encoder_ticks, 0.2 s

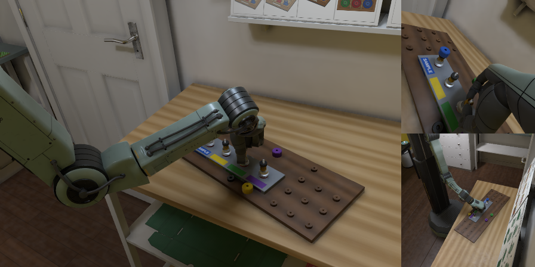R joints 16 15 89 29 -81 -51, 631 -40 856, 0 0 -100, 80 61 0, 3, tips 23 39 128, 25 70 131, 8 53 78, -13 50 70. Torso joints 706. Base. Camera 142 -632 1473, 43 70 -57, 80 -58 -12
2226,2221,3061,2379,1126,1462,3,23,39,128,25,70,131,8,53,78,-13,50,70,706,0,0,2048

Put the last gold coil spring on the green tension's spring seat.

2226,2218,3046,2380,1144,1453,0,22,42,127,25,66,129,8,53,78,-13,51,70,706,0,0,2048
